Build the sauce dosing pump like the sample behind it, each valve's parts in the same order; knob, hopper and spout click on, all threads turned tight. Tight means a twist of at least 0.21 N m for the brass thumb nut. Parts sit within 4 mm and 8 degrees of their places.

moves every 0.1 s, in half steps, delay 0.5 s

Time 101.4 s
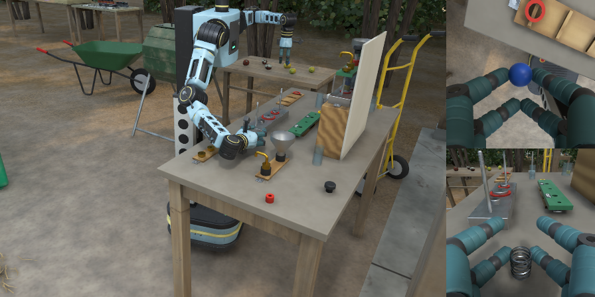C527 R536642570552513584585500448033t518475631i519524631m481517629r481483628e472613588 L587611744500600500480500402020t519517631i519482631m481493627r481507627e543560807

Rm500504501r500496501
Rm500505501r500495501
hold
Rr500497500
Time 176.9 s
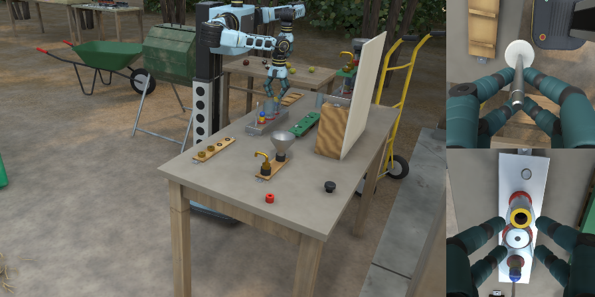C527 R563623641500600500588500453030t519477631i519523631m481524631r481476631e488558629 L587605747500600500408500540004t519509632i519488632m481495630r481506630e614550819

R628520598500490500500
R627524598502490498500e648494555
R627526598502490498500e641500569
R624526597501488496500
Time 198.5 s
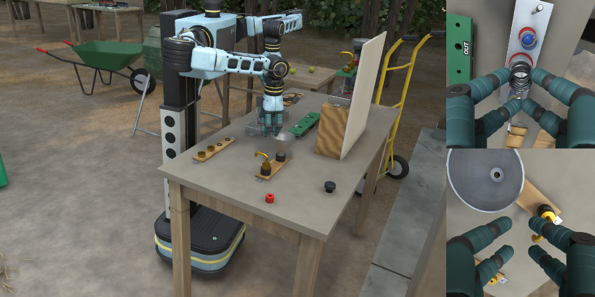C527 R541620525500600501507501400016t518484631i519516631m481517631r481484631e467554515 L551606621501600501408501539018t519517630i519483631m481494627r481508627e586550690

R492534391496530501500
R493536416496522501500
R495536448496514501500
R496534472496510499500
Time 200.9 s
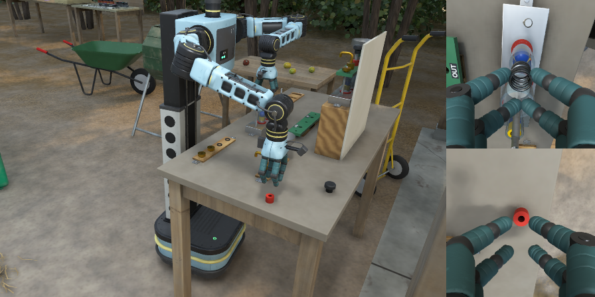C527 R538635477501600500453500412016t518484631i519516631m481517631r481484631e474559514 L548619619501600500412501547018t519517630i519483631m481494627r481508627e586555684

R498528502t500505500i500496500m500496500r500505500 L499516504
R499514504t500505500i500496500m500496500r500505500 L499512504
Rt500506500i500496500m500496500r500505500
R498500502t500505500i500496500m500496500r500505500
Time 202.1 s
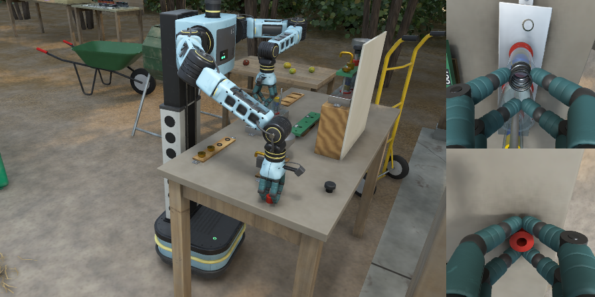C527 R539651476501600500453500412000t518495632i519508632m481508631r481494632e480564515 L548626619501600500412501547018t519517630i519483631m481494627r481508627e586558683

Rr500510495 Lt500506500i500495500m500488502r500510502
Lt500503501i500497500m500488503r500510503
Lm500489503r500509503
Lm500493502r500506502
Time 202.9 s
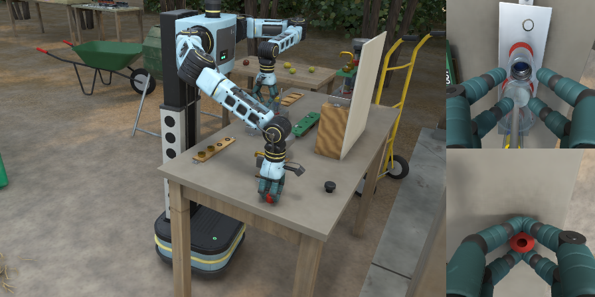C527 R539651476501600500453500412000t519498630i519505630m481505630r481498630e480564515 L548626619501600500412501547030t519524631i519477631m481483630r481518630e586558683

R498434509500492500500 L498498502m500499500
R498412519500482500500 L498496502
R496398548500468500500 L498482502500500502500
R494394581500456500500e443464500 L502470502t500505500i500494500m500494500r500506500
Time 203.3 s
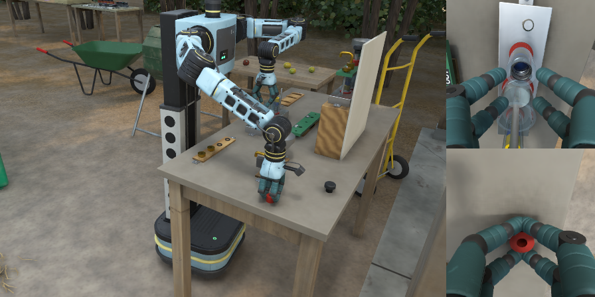C527 R539651477501600500453500412000t519498630i519505630m481505630r481498630e480564515 L548626619501600500412501547030t519523631i519477631m481478631r481522631e586558683

R493412616500446500500 L527464490t500517500i500482500m500482500r500518500
R492438640500440502500 L555470478500502500500t500520500i500479500m500480500r500520500
R491464655500434502500 L590492463500504500500i500484500r500516500
R492480659500432502500 L616514458500506500500
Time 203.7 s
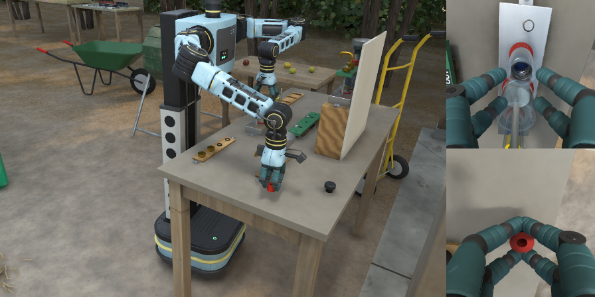C527 R539640478501600500459500409000t519498630i519505630m481505630r481498630e476561515 L548625619501600500412500547030t519523631i519477631m481477631r481523631e586558683

R492488661502432502500 L637532472498508500500
R492492661502434502500 L644538493498508498500
R491492655502440502500 L635538523498508498500
R491492645502448502500e530484498 L621534544
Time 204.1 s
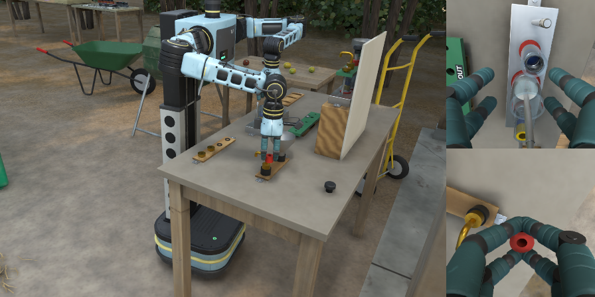C527 R538626498501600499490499401000t519498630i519505630m481505630r481498630e464556515 L553620616500600501412499548062t519540632i519461631m481461631r481538631e586556685

R493492622502460502500i500490495 L600528549500506498500
R492494600502470502500 L578524543
R493498575502480502500 L554522532
R495500554502488502500 L533518522
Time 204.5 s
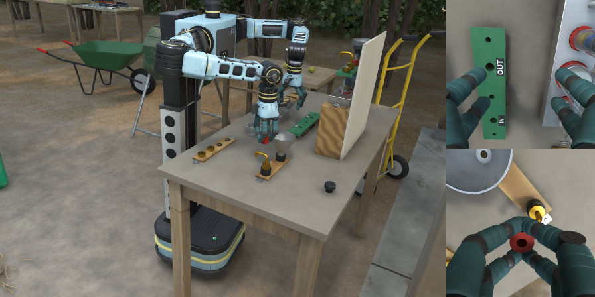C527 R537623525501600499530499405000t519498630i519505630m481505630r481498630e461557515 L577625611499600501414498552071t519544631i519456631m481457631r481544631e587559686

R497498533502494502500 L515514511
R498498519502496500500 L505510505
R498498511
hold
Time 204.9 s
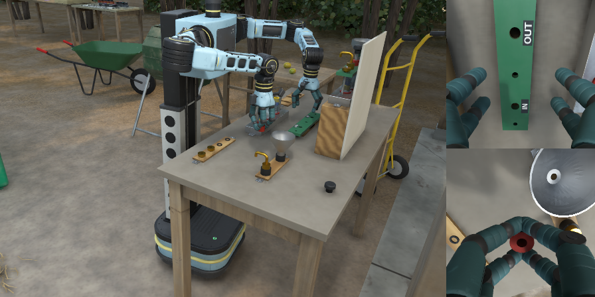C527 R536622546501600499552499414000t519498630i519505630m481505630r481498630e466554515 L594630619499600500416499554071t519544631i519456631m481456631r481544631e587562693

hold
hold
L496520501
L496542501
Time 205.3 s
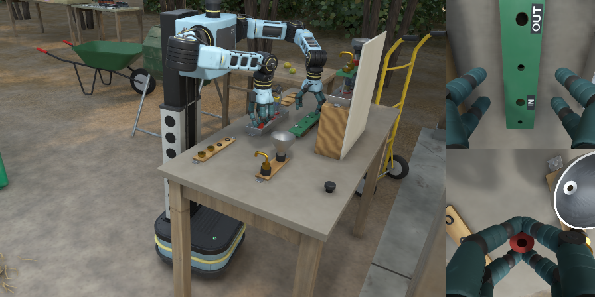C527 R535622551500600500555500417000t519498630i519505630m481505630r481498630e470553515 L597633621499600501416499554071t519544631i519456631m481456631r481544631e586563695

L496564501498502500500
L496570503t500496500i500505500m500505500r500495500
L496562503
L496548503500500498500m500505500
L498530500t500496500i500505500m500505500r500495500
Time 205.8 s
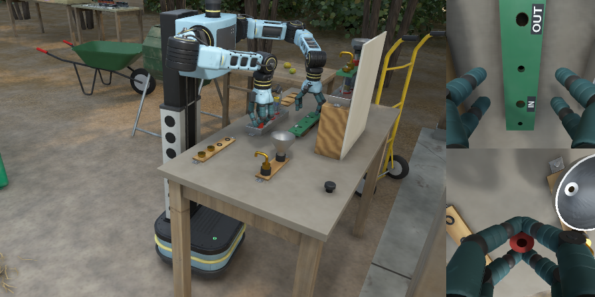C527 R535622552501600500556500417000t519498630i519505630m481505630r481498630e470553515 L597634621499600501416499554071t519544631i519456631m481456631r481544631e586563695

L498518502t500496500i500505500m500505500r500495500
Lt500496500i500505500m500505500r500495500
Lt500495500i500505500m500505500r500495500
Lt500495500i500500499m500500501r500500499
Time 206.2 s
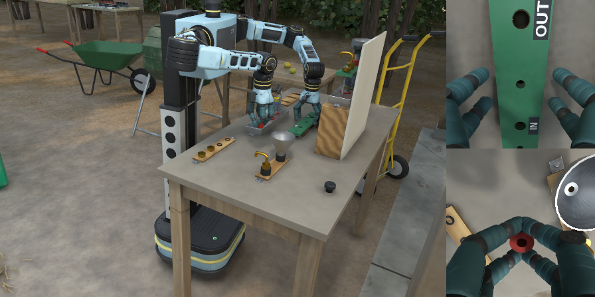C527 R536622552501600500556500417000t519498630i519505630m481505630r481498630e470553515 L597646621499600500417499555065t519541631i519460631m481460631r481540631e586569694

Lt500493498i500512498m500512498r500488498
Lt500475493i500539487m500539487r500461487
L498496502t500460483i500557467m500558466r500443468
L498482502t500456479i500561458m500561458r500440459
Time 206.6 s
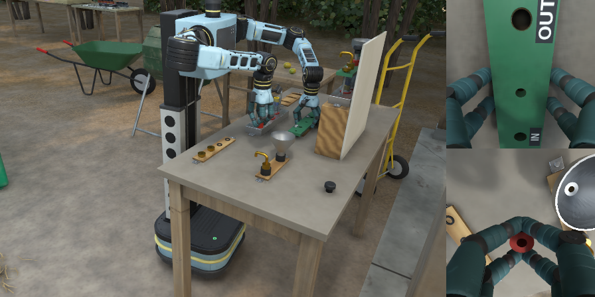C527 R535622552501600500556500417000t519498630i519505630m481505630r481498630e469553515 L597649621500600500416500555056t519536632i519464631m481464631r481536631e586570693

L498464502m500560458e503478504
L498434500498500498500t499458480
L492408502
L482382504
L467366509
L442364514
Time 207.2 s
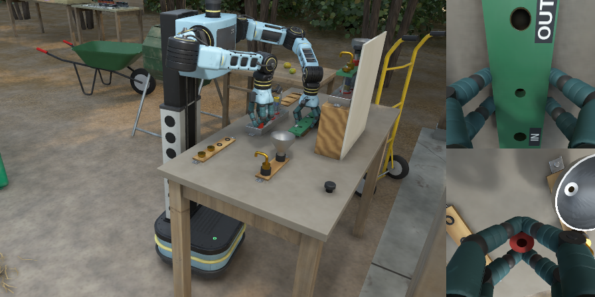C527 R536622552501600500556500417000t519498630i519505630m481505630r481498630e470553515 L597649621500600500417500555050t519533630i519466631m481466631r481533631e586570693

L419374521
L393394526
L377412529e493456516
L372434531e493460507
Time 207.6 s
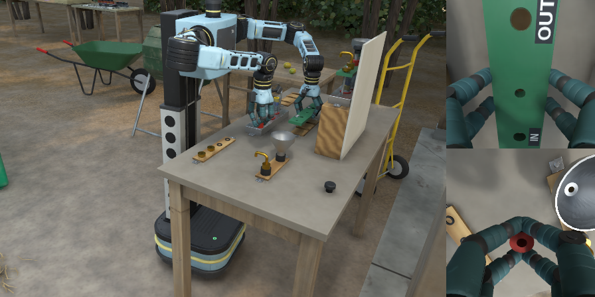C527 R536622552501600500556500417000t519498630i519505630m481505630r481498630e469553515 L596635621501600499416501555050t518533630i519466631m481466631r481533631e586563696

L377450529
L393472526
L415488522
L442506514
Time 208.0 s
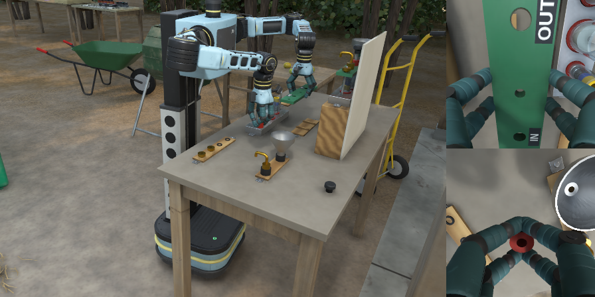C527 R536622552501600500556500417000t519498630i519505630m481505630r481498630e469553515 L584613623501600499417502555050t518533630i519466631m481466631r481533631e586554701

L467516509
L487518505
L495512503
hold
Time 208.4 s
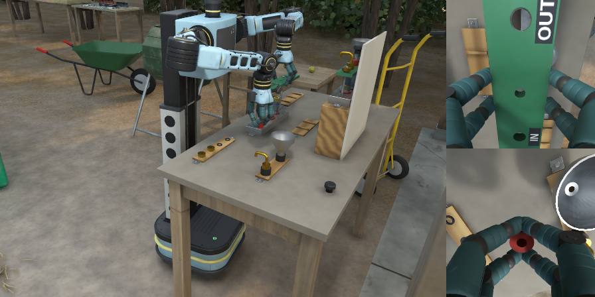C527 R535622552501600500556500417000t519498630i519505630m481505630r481498630e470553515 L562604628501600499416502555050t518533630i519466631m481466631r481533631e585548702

L496500503
hold
hold
hold
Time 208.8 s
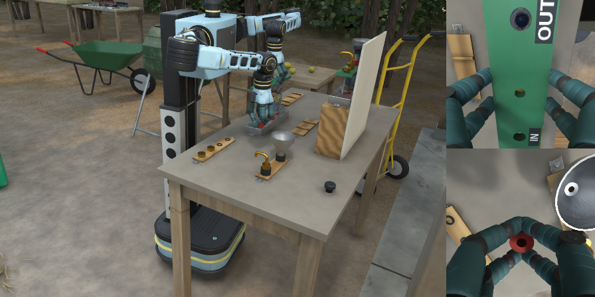C527 R535622552501600500556500417000t519498630i519505630m481505630r481498630e470553515 L555606630501600499416501555050t518533630i519466631m481466631r481533631e585549701

L500498502
L500504502
L501508504
L498510502
L498510502
L498510502
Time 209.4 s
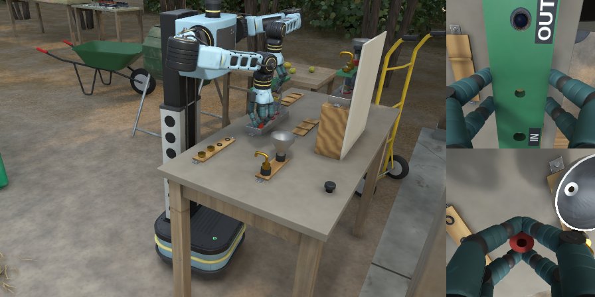C527 R535622552501600500556500417000t519498630i519505630m481505630r481498630e470553515 L555607630500600499417501555050t518533630i519466631m481466631r481533631e585550701

L498510502
L498510502
L498510502
L498510502
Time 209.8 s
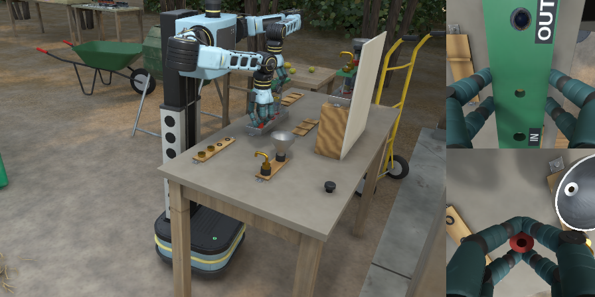C527 R536622552501600500556500417000t519498630i519505630m481505630r481498630e470553515 L555609630500600499417501555050t518533630i519466631m481466631r481533631e585550701

L498510502
L496510503
L496510503t501458481i499560458m499560457r499442460
L496510501
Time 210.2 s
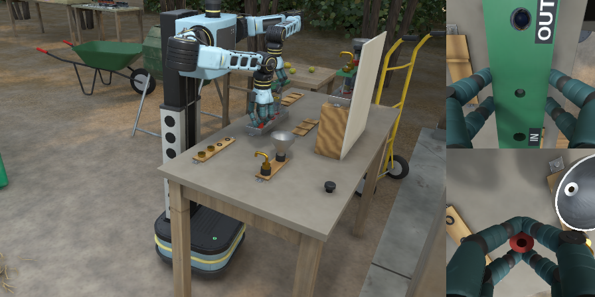C527 R535622552501600500556500417000t519498630i519505630m481505630r481498630e470553515 L555612630500600499417501555050t518533630i519466631m481466631r481533631e585552701

L498510500
L498510500
L498510502
L496510503
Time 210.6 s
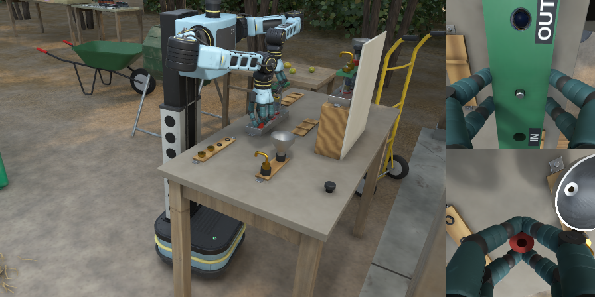C527 R536622552501600500556500417000t519498630i519505630m481505630r481498630e470553515 L555614630500600499417501555050t518533630i519466631m481466631r481533631e586553700

L496510503
L498510502
L498510502
L498510502
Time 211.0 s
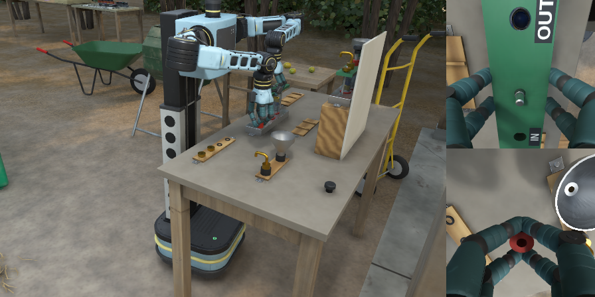C527 R536622552501600500556500417000t519498630i519505630m481505630r481498630e470553515 L555617630500600499416501555050t519533630i519466631m481466631r481533631e586554700

L498510502
L498510500
L498510502
L498510502
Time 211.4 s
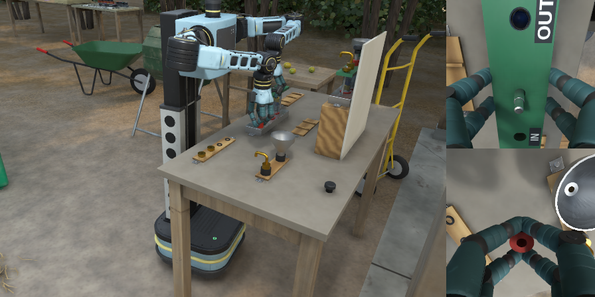C527 R535622552501600500556500417000t519498630i519505630m481505630r481498630e470553515 L555619630500600499417501555050t519533630i519466631m481466631r481533631e586555700

L498508502
L498508500
L498510500
L498510502
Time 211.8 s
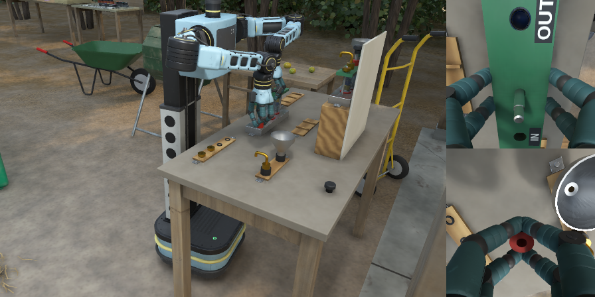C527 R535622552501600500556500417000t519498630i519505630m481505630r481498630e470553515 L555622630500600499417501555050t519533630i519466631m481466631r481533631e586556700

L498510502
L498510502500498500500
L498508502e499498494
hold
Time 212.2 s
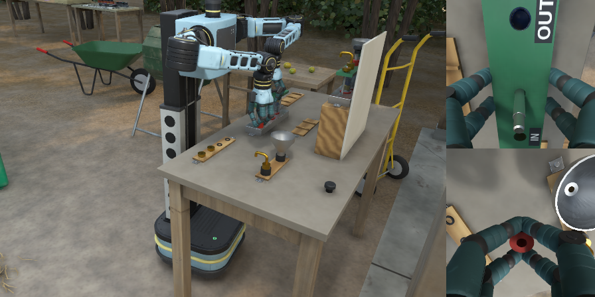C527 R535622552501600500556500417000t519498630i519505630m481505630r481498630e470553515 L555624630500600499417501555050t519533630i519466631m481466631r481533631e586557699

hold
L498496502
hold
hold
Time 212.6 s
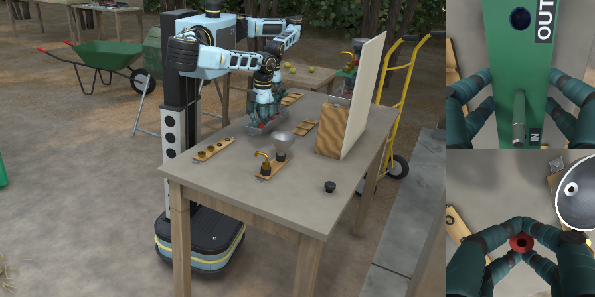C527 R535622552501600500556500417000t519498630i519505630m481505630r481498630e470553515 L555626630500600499416500555050t519533630i519466631m481466631r481533631e586559699

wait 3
L498500502t500473492i499543482m499544481r499458483
Lt500495499i500508499m500508499r500492499
Lt500502500i500498500m500498500r500502500
Lt500504500i500496500m500496500r500504500
Lt500507500i500493500m500493500r500508500
Lt500509501i500492500m500492500r500509500
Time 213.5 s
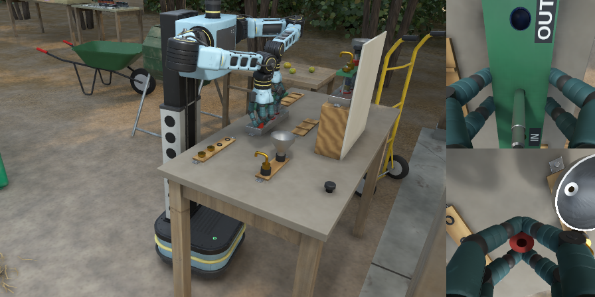C527 R535622552501600500556500417000t519498630i519505630m481505630r481498630e469554515 L555627630500600500416501555050t519533630i519466631m481466631r481533631e586558699

Lt499506501i500495500m500494500r500506500
Lm500498500
hold
hold
L498492500
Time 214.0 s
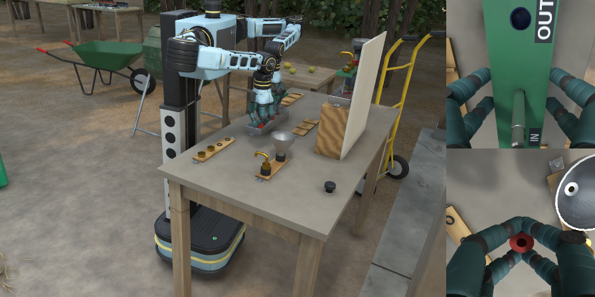C527 R535622552501600500556500417000t519498630i519505630m481505630r481498630e469554515 L555627630500600499416501554059t519537630i519462631m481462631r481537631e586558699

L498478500
R500498510500498500500 L506464507500496500500t500491500i500510500m500509500r500490500
R504492530500496500500 L521454524500482500500t500488500i500512500m500512500r500487500
R512484557500490500500 L542456544500462500500t500488500i500512500m500512500r500488500
R520476588500482500500 L560464561500440500500t500488500i500512500m500512500r500488500
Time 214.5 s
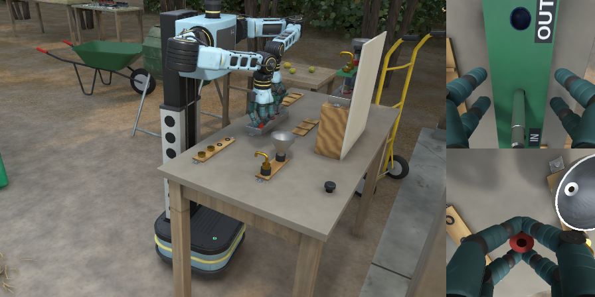C527 R535622552501600500556500417000t519498630i519505630m481505630r481498630e469554515 L555627630500600499416500554070t518543631i519457631m481457631r481543631e586558699

R527470613500474500500e603460522 L570472571500422500500t500488500i500512500m500512500r500488500
R532464634500464500500 L570478571500414500500t500492500i500509500r500492500
R535460648500458500500 L567480566502410500500t500490497i500515496m500515496r500486496
R536460654502452500500 L562482561502410500500t500497500i500502500m500503500r500498500
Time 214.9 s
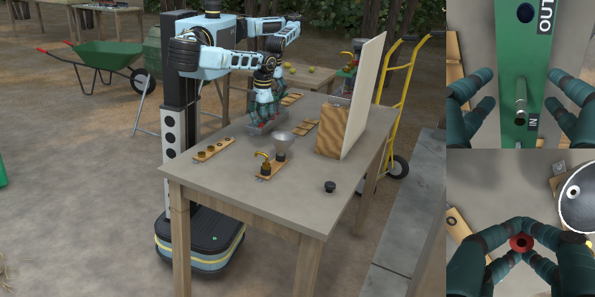C527 R536622554501600500557500418000t519498630i519505630m481505630r481498630e471554515 L557620632500600499413500549053t518534631i519465631m481465631r481534631e586556702

R536460656502448500500 L557482558502410500500t500490497i500515495m500515495r500485495
R536458656502448500500e625470599 L554484556500410500500t500501501i500498501m500499501r500502501
R534458654502450500500e613474611 L552484555500410500500t500493498i500512497m500512497r500489497
R533460648502456500500e595478613 L552484553500410500500t500504502i500494503m500494503r500506503
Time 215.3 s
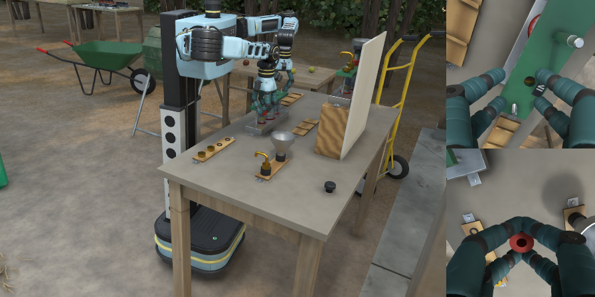C527 R541616574500600499570499429000t519498630i519505630m481505630r481498630e487548518 L569616644500600499400500505029t518522631i519477631m481477631r481523631e581555718

R530464635504462499500e575488607 L552486553502410500500i500495502r500505502
R525470613504472499500 L554492552502410500500m500492502
R518478588502480500500 L554500552502410500500
R512488559502488498500 L554512552502410500500
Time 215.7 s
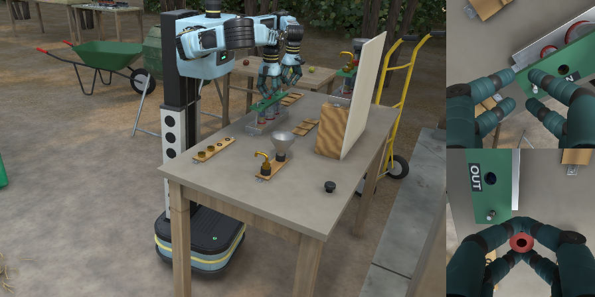C527 R548609601500600499588500453000t519498630i519505630m481505630r481498630e511542532 L580613654500600499413499451014t518516630i519486629m481486629r481514629e574555729

R507498535 L551526551502412498500
R503504516 L546548546502412498500
R501506504 L538564537502416498500
L526574527502424500500e495512505
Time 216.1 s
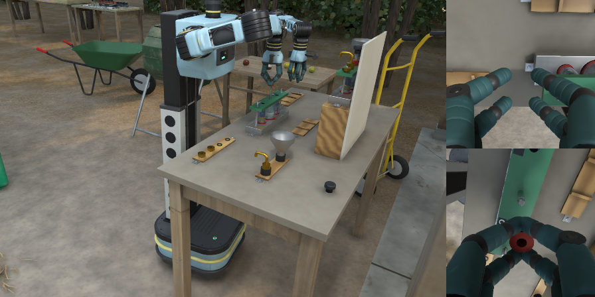C527 R553603624499600500596501473000t519498630i519505630m481505630r481498630e526538551 L590611664499600499452499412020t518519631i519482631m481482631r481518631e569556736

L515572515500440500500e502508502
L506560507500458498500
L500542502500474498500
L498524500500484498500
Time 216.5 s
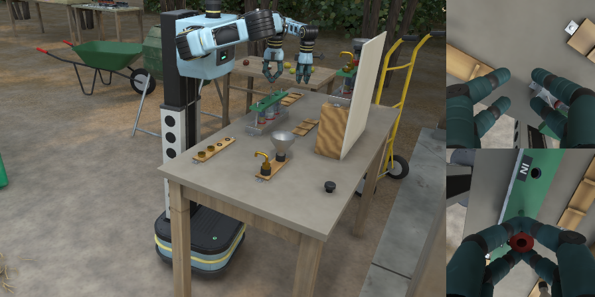C527 R555603630500600500597500477000t519498630i519505630m481505630r481498630e530539559 L599617672500600500504500400021t518519631i519482631m481481631r481519631e565559740

L498512498
hold
hold
hold
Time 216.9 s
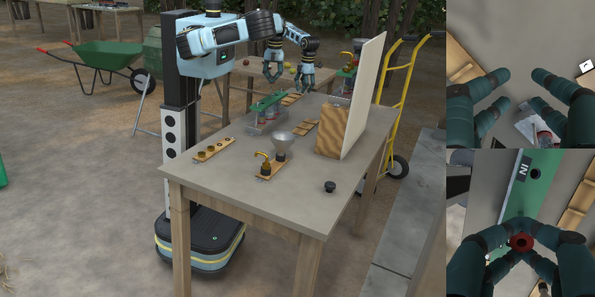C527 R555604630500600500597500477000t519498630i519505630m481505630r481498630e530538559 L602629675499600500539500408021t518519631i519481631m481481631r481519631e565560741

hold
hold
R495500497
R495500495 L497496496
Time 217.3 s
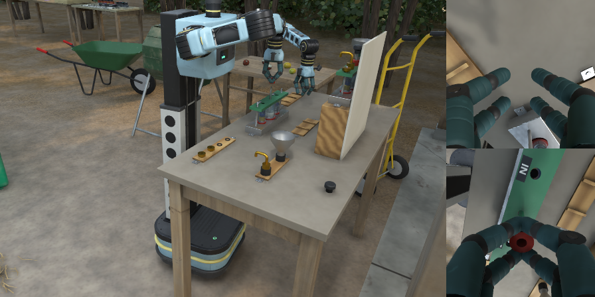C527 R555604630500600500597500477000t519498630i519505630m481505630r481498630e530538559 L602631675500600500543500410021t518519631i519481631m481481631r481519631e565561741

hold
R497500496
hold
L496500499
hold
R496500499
R498510498 L498498498
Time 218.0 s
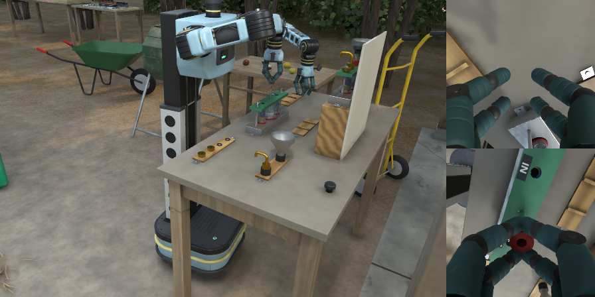C527 R555604630500600500597500477000t519498630i519505630m481505630r481498630e530539558 L602631675500600499543500410021t518519631i519481631m481481631r481519631e565561741

R498518500
R498522500
R498518500
R498518500
R496520499
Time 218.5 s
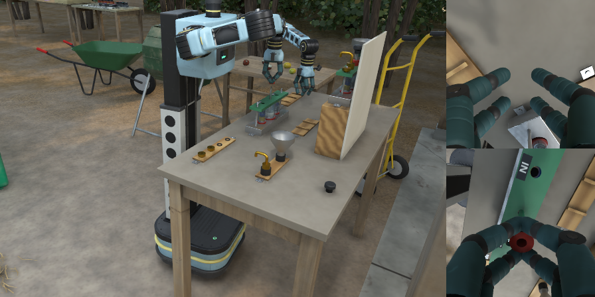C527 R555604630500600500597500477000t519498630i519505630m481505630r481498630e530539558 L602631675500600499543500410021t518519631i519481631m481481631r481519631e565561741

R496526499
R496534499
R498542498
R498546500
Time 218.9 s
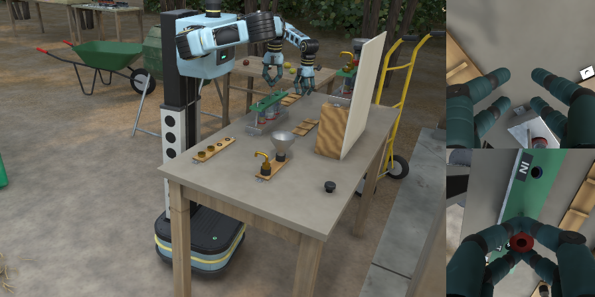C527 R555607630500600500597500477000t519498630i519505630m481505630r481498630e530540558 L602631675500600499543500410021t518519631i519481631m481481631r481519631e565561741

R498542498
R496536499
R498524498
R498514498
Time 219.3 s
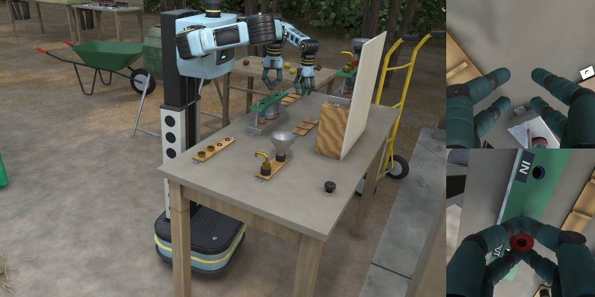C527 R555612630500600500597500477000t519498630i519505630m481505630r481498630e531542559 L602631675500600499543500410021t518519631i519481631m481481631r481519631e565561741

R498506498
hold
hold
hold
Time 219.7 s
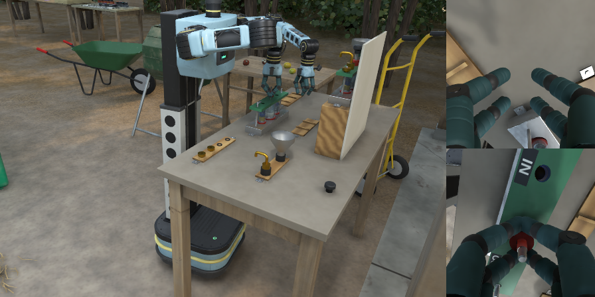C527 R555620630500600500597500477000t519498630i519505630m481505630r481498630e532546559 L602631675500600499543500410021t518519631i519481631m481481631r481519631e565561741

R498500500t500505497i500492496m500492496r500508496
Rt500497500i500499499m500499499r500499499
Rt500489501i500508501m500508501r500490501
Rt500487501i500511501m500511501r500487501
